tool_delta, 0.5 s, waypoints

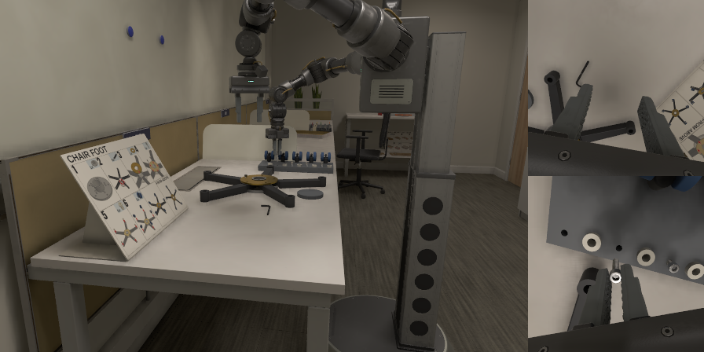R 66 331 1874, 0 100 1, 94 0 34, 12. L -44 96 1128, 0 100 0, -97 0 -23, 50. Base. Camera 429, 0 24 97, 100 0 0

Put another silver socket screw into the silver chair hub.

R418431484501499401488 L500501500501500499500
